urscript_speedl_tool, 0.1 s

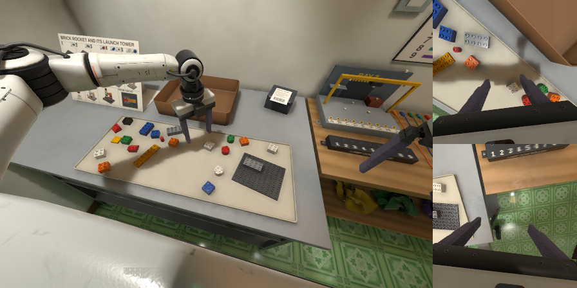R 430 333 155, 0 100 0, 85 0 -52, 128. L -68 439 395, 1 100 0, 83 0 56, 80. Base. Head 14 52. Camera 500, 0 78 62, 100 0 0

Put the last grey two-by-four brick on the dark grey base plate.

speedl(in_tool([0.000, 0.000, 0.000, 0.00, 0.00, 0.00]), a=5) # right
rq_move(0) # right
speedl(in_tool([0.226, -0.139, -0.005, 0.01, 0.00, 0.65]), a=5) # left
rq_move(95) # left
set_base([0.000, 0.000, 0.00])
set_head([0.00, 0.00])
